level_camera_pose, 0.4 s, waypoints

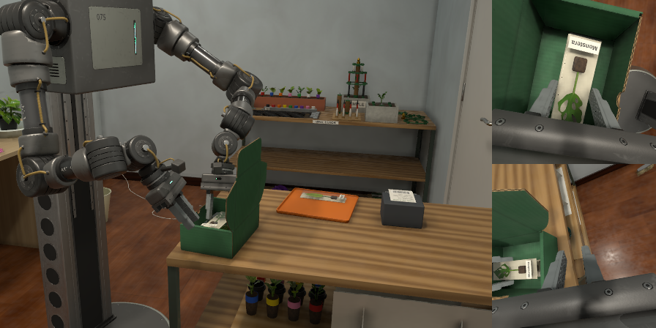R -127 455 1081, 60 80 -1, -22 16 -96, 26. L -70 526 1284, -6 93 -38, -94 8 33, 51. Base. Camera 1350, 0 28 96, 100 -2 0
R468614520560580499478516404026 L483632571494593462406508533051 B500500500

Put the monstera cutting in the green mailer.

L482639571492594466406504534066
